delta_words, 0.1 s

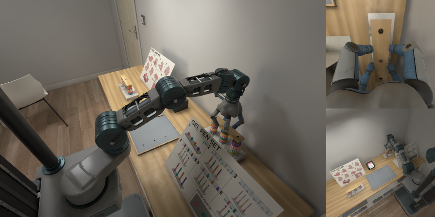R 285 609 587, 1 100 0, 95 0 -32, 59, tips 0 -38 158, 40 0 157, 0 41 158, -38 0 157. Base. Camera 757, -3 64 77, 100 5 0

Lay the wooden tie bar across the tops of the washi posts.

R right 2 down 6 away 1 tipaway 0 close 15t500514496i479500493m504479493r516500494
